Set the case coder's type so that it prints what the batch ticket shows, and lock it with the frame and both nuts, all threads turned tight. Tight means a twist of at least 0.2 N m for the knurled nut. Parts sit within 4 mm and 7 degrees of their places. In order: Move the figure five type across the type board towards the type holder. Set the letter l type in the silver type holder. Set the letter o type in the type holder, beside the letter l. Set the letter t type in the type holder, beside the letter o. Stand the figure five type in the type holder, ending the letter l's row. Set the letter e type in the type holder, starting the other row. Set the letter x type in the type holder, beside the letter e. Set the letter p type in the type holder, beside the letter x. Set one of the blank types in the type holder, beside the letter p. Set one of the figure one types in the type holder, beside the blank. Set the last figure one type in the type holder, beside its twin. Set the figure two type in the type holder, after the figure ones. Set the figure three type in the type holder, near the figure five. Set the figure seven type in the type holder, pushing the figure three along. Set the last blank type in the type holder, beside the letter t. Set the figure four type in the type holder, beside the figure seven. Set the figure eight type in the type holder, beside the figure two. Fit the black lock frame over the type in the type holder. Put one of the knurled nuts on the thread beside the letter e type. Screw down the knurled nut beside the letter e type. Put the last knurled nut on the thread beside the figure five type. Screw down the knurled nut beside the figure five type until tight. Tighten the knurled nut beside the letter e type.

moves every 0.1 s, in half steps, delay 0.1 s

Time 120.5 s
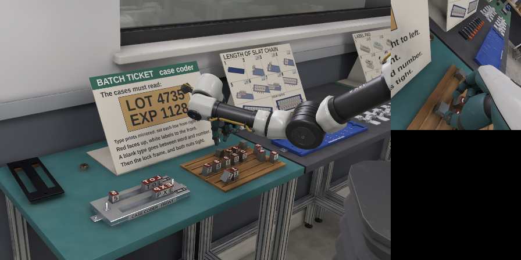C523 R526639578500600500565500576014t515527625i515567626m506543574r490540566l478539559e575596510

R500534496
R499526497
R501516498
R503512497
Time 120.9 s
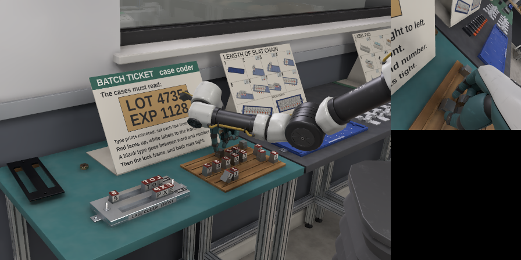C523 R526646578500600500565500576014t515527625i515567626m506543574r490540566l478539559e574597509

R503506497
R503502497
R501498498
hold
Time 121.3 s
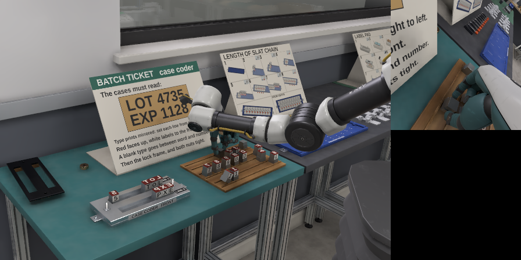C523 R526647578500600500565500576014t515527625i515567626m506543574r490540566l478539559e574597508

hold
hold
Rt500506500i500495500
hold
Rt500505500i500494500
